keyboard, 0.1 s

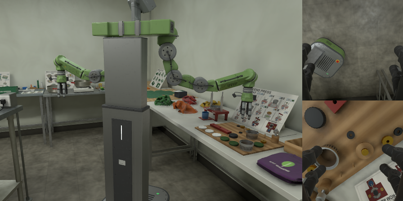R 615 393 1384, -1 100 1, 31 0 95, 95, tips 18 -56 147, 18 55 147, -18 55 147, -18 -56 147. L -677 328 1676, 0 100 0, -24 0 97, 126, tips 18 74 147, 18 -74 147, -18 -74 147, -18 74 147. Base. Camera 530, 0 22 98, 100 -1 0

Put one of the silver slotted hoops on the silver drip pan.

R> d4 f11 s20 q1
